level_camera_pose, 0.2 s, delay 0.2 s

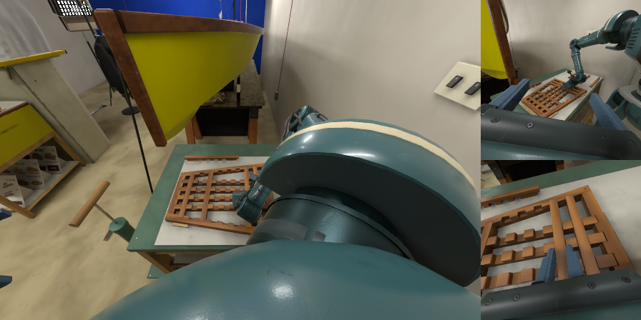R 30 568 403, 2 64 77, 100 -4 0, 19. L -391 277 90, 78 7 62, 60 21 -77, 110. Base. Head -53 43. Camera 613, 0 69 73, 100 0 0
R507642351502564577600496500019 L402569273578507562560521423110 B500500500 E500500

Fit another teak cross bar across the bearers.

R508643351500564577600500500000
